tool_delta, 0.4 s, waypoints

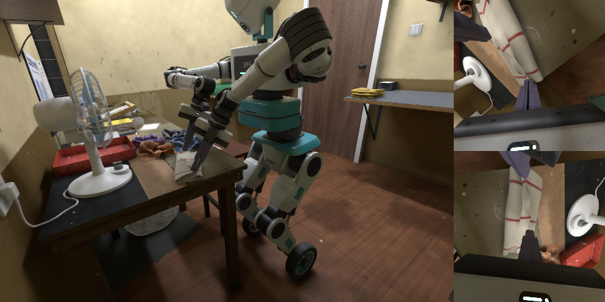R -187 309 816, -40 91 -8, -90 -41 -18, 0. L -132 334 677, -51 85 -10, 86 50 -14, 2. Base. Camera 1134, -2 38 93, 100 6 0

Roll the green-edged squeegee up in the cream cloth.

R501501523496500500500 L500500500500500500501 B500500500
